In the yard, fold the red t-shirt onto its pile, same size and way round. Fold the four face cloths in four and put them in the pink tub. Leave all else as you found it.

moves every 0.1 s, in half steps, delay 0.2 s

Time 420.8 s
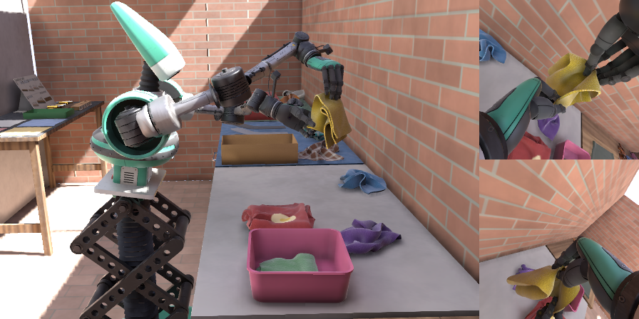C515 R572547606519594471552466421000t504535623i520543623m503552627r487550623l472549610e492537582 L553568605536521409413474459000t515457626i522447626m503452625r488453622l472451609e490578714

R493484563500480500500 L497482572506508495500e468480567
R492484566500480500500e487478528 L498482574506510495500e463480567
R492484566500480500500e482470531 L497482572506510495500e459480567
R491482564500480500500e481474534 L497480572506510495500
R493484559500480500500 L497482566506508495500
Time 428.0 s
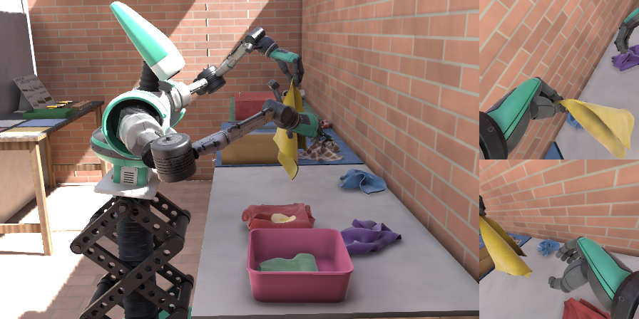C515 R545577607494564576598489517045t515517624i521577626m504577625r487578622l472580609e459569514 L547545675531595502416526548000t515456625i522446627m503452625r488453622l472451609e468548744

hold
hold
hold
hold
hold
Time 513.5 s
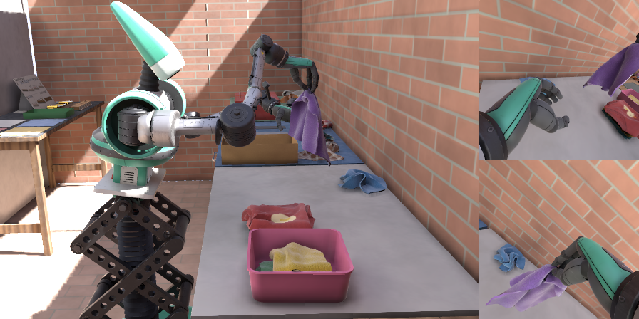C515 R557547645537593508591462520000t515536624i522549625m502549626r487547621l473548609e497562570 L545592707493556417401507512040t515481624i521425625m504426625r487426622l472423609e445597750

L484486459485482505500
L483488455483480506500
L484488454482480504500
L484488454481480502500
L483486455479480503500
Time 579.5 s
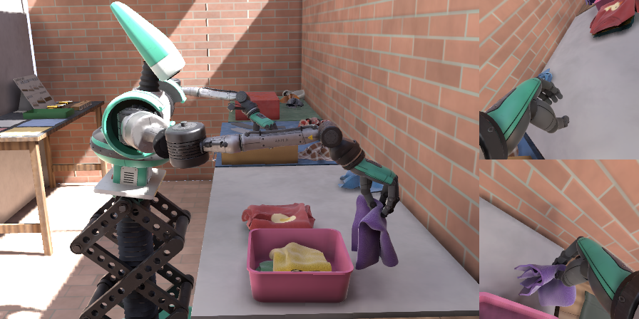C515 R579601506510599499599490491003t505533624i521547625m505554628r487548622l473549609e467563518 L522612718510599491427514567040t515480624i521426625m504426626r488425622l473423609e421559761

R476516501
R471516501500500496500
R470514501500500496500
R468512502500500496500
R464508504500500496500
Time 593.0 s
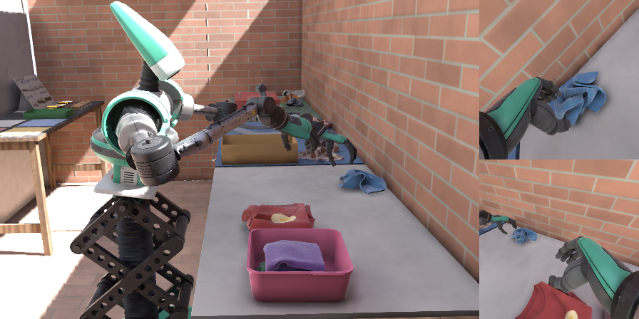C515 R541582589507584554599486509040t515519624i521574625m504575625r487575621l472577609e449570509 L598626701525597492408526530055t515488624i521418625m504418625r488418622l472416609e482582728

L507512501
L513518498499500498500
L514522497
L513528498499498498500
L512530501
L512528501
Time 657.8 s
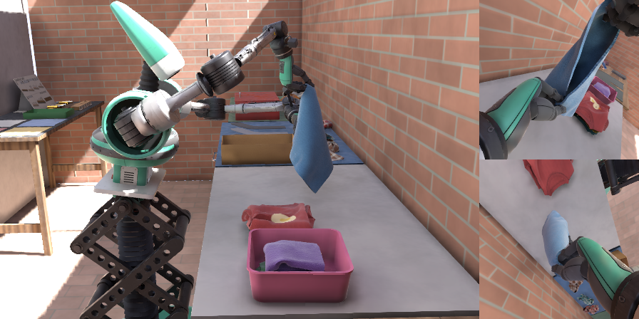C515 R556545647583545532454589493000t518542625i522554627m505548626r487547622l472549610e487526571 L548592660460551424412502547000t516458625i523446626m503453626r488453621l472451609e470579742

R489498496515530504500 L491490518508498494500
R489498496515530504500 L491490518510498493500
R490498498514530502500 L490490516510498493500
R490498498516530501500e493490495 L490490516510496493500
R488500497517528503500e492490493 L490490516508496494500
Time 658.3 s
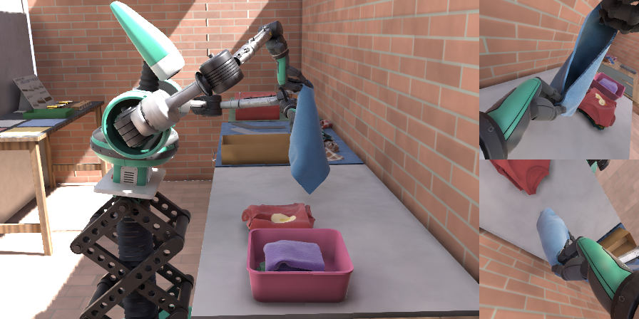C515 R554545646588545514453587518000t518542625i522554627m505548626r487547622l472549610e486525569 L546590665466560428411504545000t516458625i523446626m503453626r488453621l472451609e466576746

R488500497517528503500 L490490516508498494500
R489500496517528503500 L490492516510498493500
R489500496517530503500 L491490518510498493500
R489502496517530503500 L488490517510498493500
R488502497517528503500 L488488517508496494500
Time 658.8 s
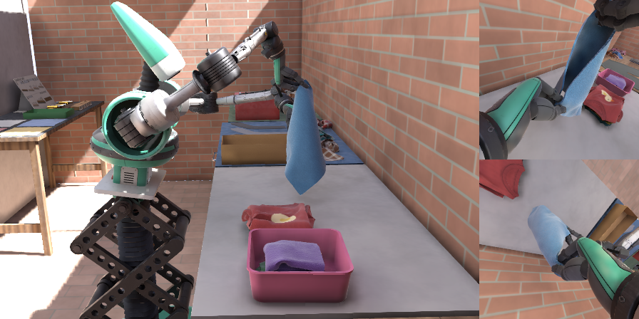C515 R552545644589546498460581542000t518542625i522554627m505548626r487547622l472549610e485524568 L544589670472568432410506543000t516458625i523446626m503453626r488453621l472451609e462573750

R488502497517528503500 L488490517508496494500
R488500497517528503500 L490490516510498493500e481482511
R489502496519528502500 L489490514510498493500
R489502496519528502500 L487488515509498491500
R488504497520528504500 L487492515510498493500
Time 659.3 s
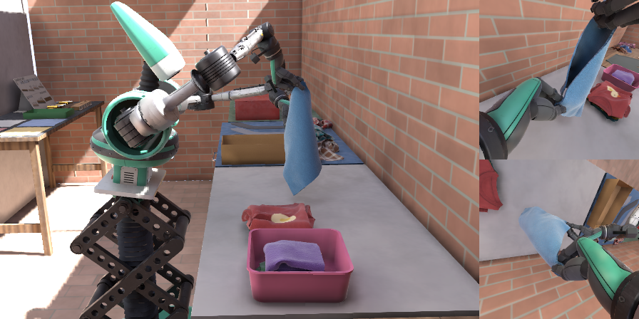C515 R548546643585549482471572563000t518542625i522554627m505548626r487547622l472549610e484523566 L542586674478575437409508541000t516458625i523446626m503453626r488453621l472451609e457570753

R487504500520528504500e492492493 L488488517508498494500
R488504497519526502500 L488490517508496494500
R488504497519526502500 L487490515508496494500
R487504495520526504500 L487488515510498493500
R487506495520528504500 L486488513510498493500
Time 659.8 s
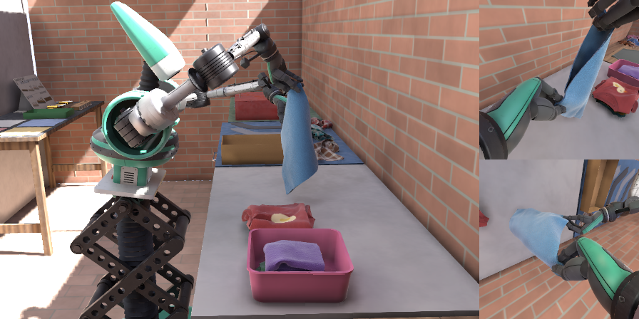C515 R545548642578556471488559580000t518542625i522554627m505549626r487547622l472549610e483521564 L539584679485581443409510539000t516458625i523446626m503453626r488453621l472451609e452567755

R486506498520528504500 L486488513510496493500
R486506498520526504500 L486488513510496493500
R486506498521526503500 L487490515510498493500
R485508496521526503500e491494486 L486490513508498494500
R485508496521526503500 L486490513508498494500
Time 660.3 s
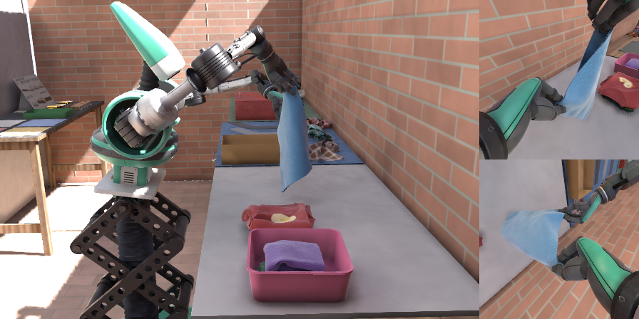C515 R541550641568564464507544590000t518542625i522554627m505549626r487547622l472549610e482521561 L536582683492586450408513537000t516458625i523446626m503453626r488453621l472451609e447565757

R485508496521526503500 L485488514510498493500
R484508499521524503500 L484488512510498493500
R483508497522524505500 L484490512510496493500
R483508497522526505500 L486490511508496494500
R485510496522526505500 L484490512508498494500
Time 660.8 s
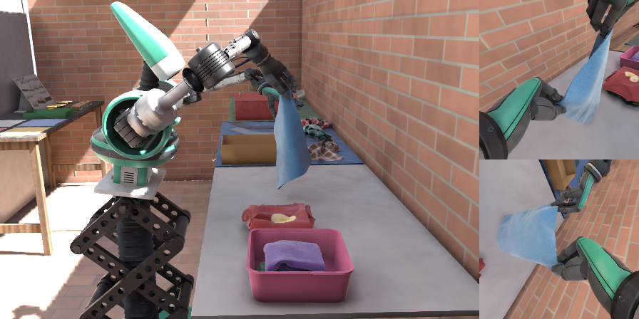C515 R537552641557573463527526593000t518542625i522554627m505549626r487547622l472549610e480521558 L532579686498590457408516537000t516458625i523446626m503453626r488453621l472451609e442563759

R483510497521524503500 L484490512510498493500
R483510497521524503500e491496486 L484488512510498493500
R481510498522524505500e491496486 L486488511510496493500
R481512498524524504500e493498486 L484490512508496494500
R481512498524524504500 L483490511508498494500
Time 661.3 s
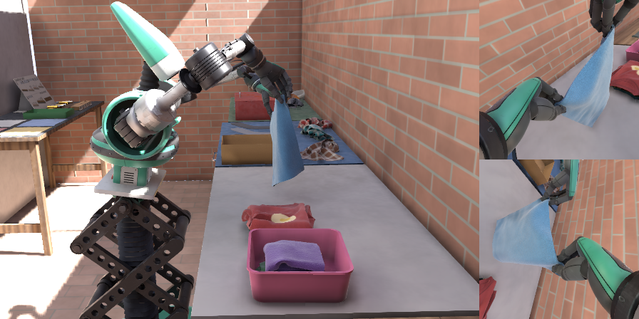C515 R532555640546582466547509588000t518542625i522554627m505549626r487547622l472549610e479521554 L529577690505593464408519535000t516458625i523446626m503453626r488453621l472451609e437562760

R483512497524524504500 L485488510510498493500
R481514498524524504500 L485490510510498493500
R481514498524524504500 L483490511510496493500
R481514498524522504500 L482490509508496494500
R479514499524522504500 L482488509508498494500
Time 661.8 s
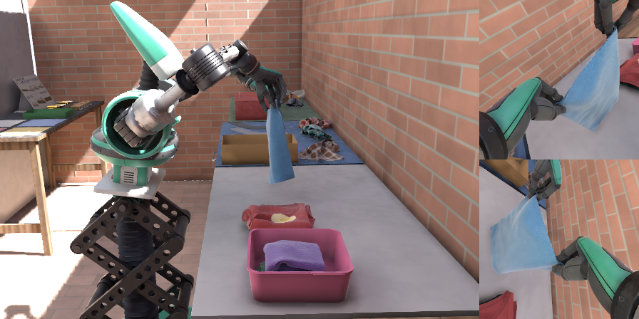C515 R527559640537590476565493576000t517542625i522554627m505549626r487547622l472549610e477521550 L525574693512595472409522534000t516458625i523446626m503453626r488453621l472451609e431561761

R479514499524522504500 L482488509510498493500
R480514501524522504500e492500488 L483490511510498493500
R480516501525522506500e492500488 L484490508510496493500
R479516499525522506500 L484490508508496494500
R481514498524522504500 L484488508508498494500
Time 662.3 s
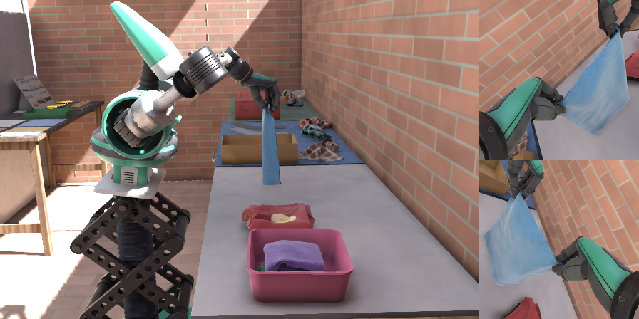C515 R522563640531595490579481558000t517543625i522554627m505549626r487547622l472549610e476522546 L521572696519596481409525534000t516458625i523446626m503453626r488453621l472451609e425560762

R482514500521520503500 L483490506509498496500
R482512500520518504500 L487490504509498496500
R485512501517514503500 L488492503506498495500
R489510501514510502500 L491494504505498496500
R491506500510508502500 L493496503
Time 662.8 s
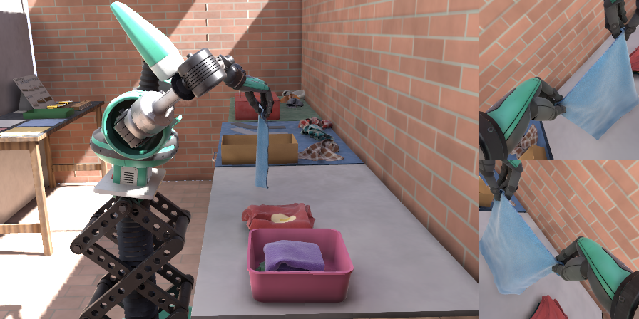C515 R517567641527596504588474539000t517543625i522554627m505549626r487547622l472549610e475524544 L517569698525596489410527533000t516458625i523446626m503453626r488453621l472451609e421559762

R496502500505504502500 L496498502502500499500
R498500501503502501500
R500500500
hold
hold
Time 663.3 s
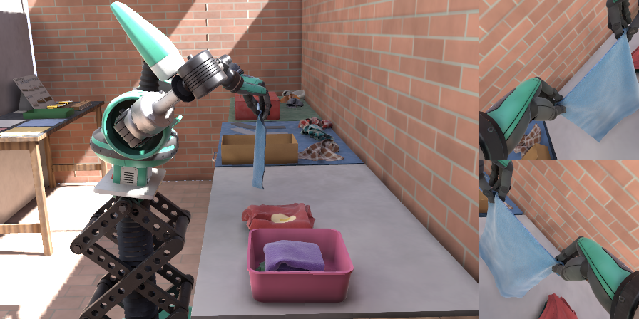C515 R516568641526596510591473532000t517543625i522554627m505549626r487547622l472549610e475525543 L516569699526596491410528533000t516458625i523446626m503453626r488453621l472451609e419559761

hold
hold
hold
hold
hold
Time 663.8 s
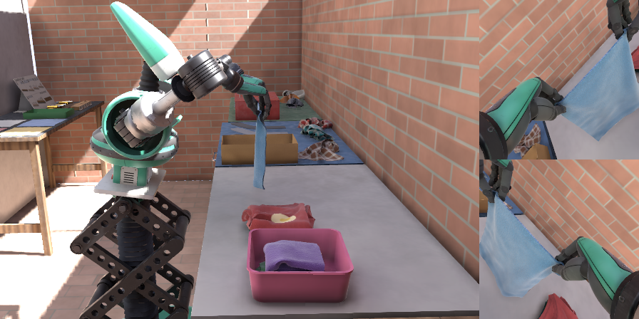C515 R516569641526596509590473533000t517543625i522554627m505549626r487547622l472549610e475525543 L516569699526596491410528533000t516458625i523446626m503453626r488453621l472451609e419559761

hold
hold
hold
hold
hold
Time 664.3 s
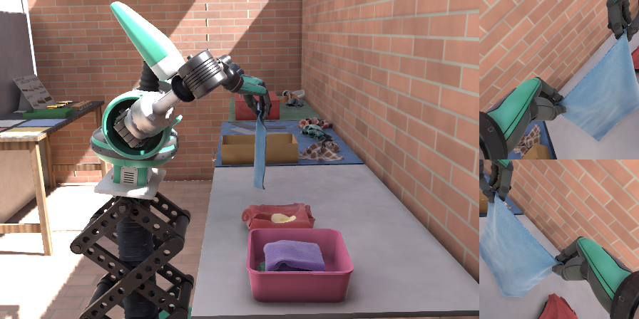C515 R516568641526596509590473533000t517543625i522554627m505549626r487547622l472549610e475525543 L516569699526596491410528533000t516458625i523446626m503453626r488453621l472451609e419559761

R502512499 L502512499
R506526499 L506526499
R511538499e508510503 L511538499501500502500
R516544501501500502500e511512504 L516542501
R521544501499500503500 L520544499501500502500
